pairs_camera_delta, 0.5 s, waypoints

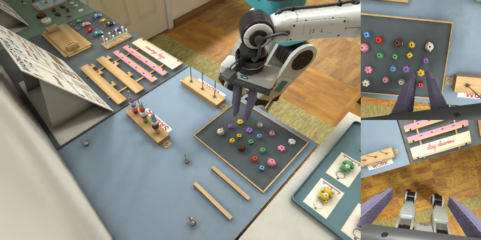R 60 -442 758, 8 64 76, -30 -72 63, 128. L 177 -20 672, 9 63 77, -82 -39 42, 23. Base. Camera 565, -8 -64 -77

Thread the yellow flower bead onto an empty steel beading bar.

R: position x=+0 y=+0 z=+0 | L: position x=+3 y=+22 z=+25 rotation rx=-0.4 ry=-0.7 rz=+0.0
